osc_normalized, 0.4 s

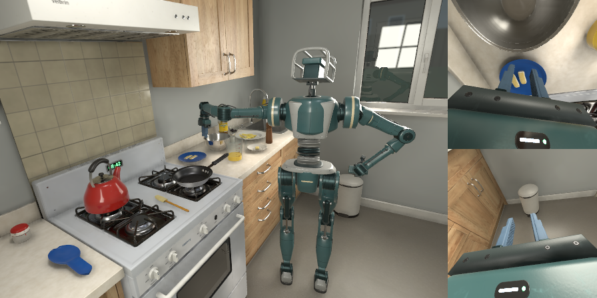R 241 -304 796, 91 -2 -42, -4 -100 -2, 34. L 75 717 1056, -3 7 -100, -65 -76 -3, 33. Base. Camera -1559 -27 1574, 88 33 -33, 33 -94 -6

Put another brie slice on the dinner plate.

[0.000, 0.000, 0.000, 0.000, 0.000, 0.000, 0.38, -0.355, 0.208, -0.259, -0.017, 0.005, 0.440, 0.40, 0.000, 0.000, 0.000]
